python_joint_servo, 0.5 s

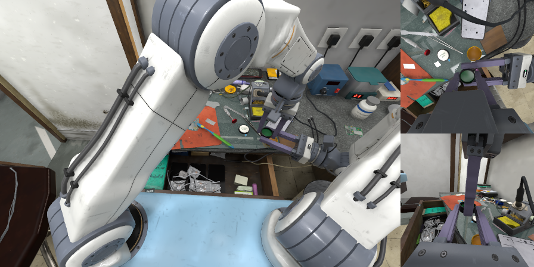R joints 48 59 126 67 88 -6, 590 -192 77, 42 91 0, 91 -42 1, 36. L joints -51 38 87 0 55 25, 591 -192 91, 0 0 -100, -43 -90 0, 37. Torso joints 595. Camera 233 4 566, 58 3 -81, 6 -100 0
right.servo_j([0.829, 1.037, 2.202, 1.177, 1.530, -0.097])
right.gripper.move(0.036)
left.servo_j([-0.882, 0.661, 1.522, -0.001, 0.958, 0.444])
left.gripper.move(0.037)
torso.move(0.595)

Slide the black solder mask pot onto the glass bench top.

right.servo_j([0.878, 1.036, 2.182, 1.128, 1.536, -0.074])
right.gripper.move(0.052)
left.servo_j([-0.881, 0.660, 1.527, -0.002, 0.954, 0.443])
left.gripper.move(0.028)
